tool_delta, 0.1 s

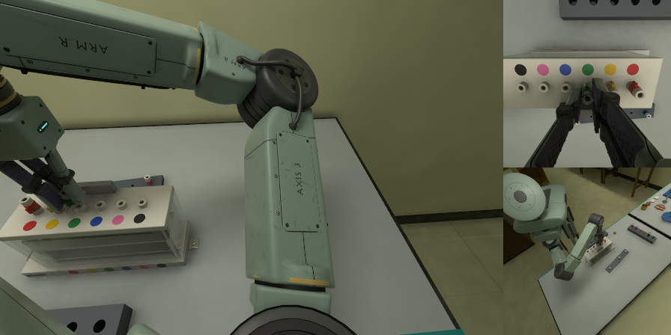R -285 281 218, 0 100 0, -100 0 -7, 13. Base. Head 26 46. Camera 481, 0 72 69, 100 0 0

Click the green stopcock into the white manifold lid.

R499500501500500499495 B500500500
